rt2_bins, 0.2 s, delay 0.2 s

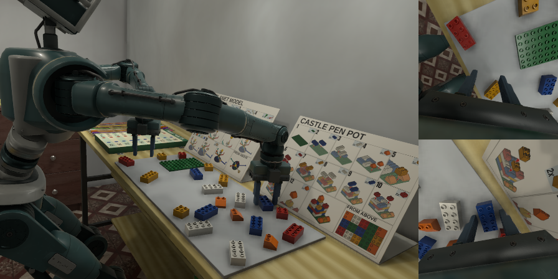R 544 -412 29, 0 0 -100, 91 -42 0, 48. L 315 -7 82, 0 0 -100, 84 -54 0, 48. Base. Camera -106 -1029 441, 55 80 -26, 83 -55 8

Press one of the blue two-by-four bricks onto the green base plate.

0 128 128 128 128 128 128 250 128 128 128 128 128 128 143 128 128 128
